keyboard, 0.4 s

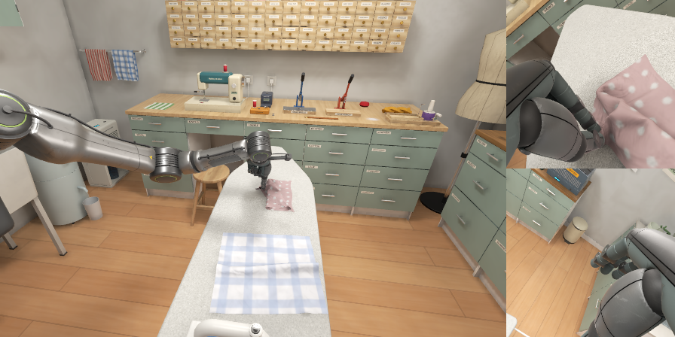R 51 -99 209, 0 100 0, 99 0 -14, 114, tips 18 -13 147, 25 124 148, 5 125 149, -15 125 145, -33 123 122. L 46 549 867, 0 100 1, -4 1 -100, 0, tips 18 -49 149, 19 -64 150, 8 -52 78, -11 -48 70, -25 -48 64. Camera 1469, 0 48 88, 100 -1 0

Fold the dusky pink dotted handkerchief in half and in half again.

L> d1 middle 0 -1 -2 ring -1 -2 -3 little 0 0 -2
